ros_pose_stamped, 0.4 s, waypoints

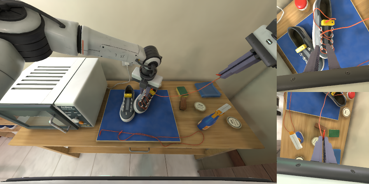R 478 -366 348, 25 20 -95, 97 0 25, 5. L 512 -34 188, 24 2 -97, -42 -90 -12, 21. Base. Head 0 49. Camera 148 0 609, 66 0 -75, 0 -100 0
right_pose: {position: {x: 0.4780, y: -0.3659, z: 0.3475}, orientation: {x: 0.690, y: 0.705, z: 0.161, w: 0.017}}
right_gripper: {position: 0.0048}
left_pose: {position: {x: 0.5118, y: -0.0339, z: 0.1879}, orientation: {x: -0.968, y: 0.220, z: -0.115, w: 0.037}}
left_gripper: {position: 0.0211}
base: {forward: 0.0000, left: 0.0000, turn_left: 0.000}
head: {pan: 0.002, tilt: 0.850}

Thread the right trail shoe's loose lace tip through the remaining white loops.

right_pose: {position: {x: 0.5337, y: -0.4001, z: 0.3028}, orientation: {x: 0.690, y: 0.700, z: 0.179, w: 0.035}}
right_gripper: {position: 0.0000}
left_pose: {position: {x: 0.5330, y: -0.0776, z: 0.1672}, orientation: {x: -0.899, y: 0.298, z: -0.295, w: 0.127}}
left_gripper: {position: 0.0719}
base: {forward: -0.0002, left: 0.0000, turn_left: 0.000}
head: {pan: 0.000, tilt: 0.849}
